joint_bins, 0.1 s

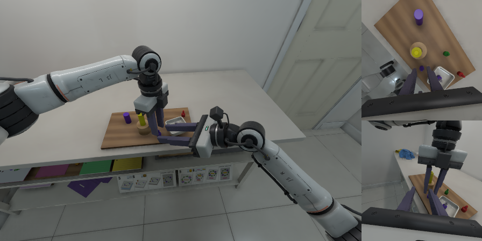R joints 27 26 -39 113 -116 51 -22, 468 62 95, 32 87 -38, 93 -36 -1, 45. L joints 84 22 -82 79 -96 94 125, 526 101 56, 0 0 -100, 93 -36 0, 34. Torso joints 280. Camera 152 3 472, 71 2 -70, 3 -100 0

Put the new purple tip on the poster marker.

128 128 128 128 128 128 128 89 126 128 127 128 127 126 128 68 128
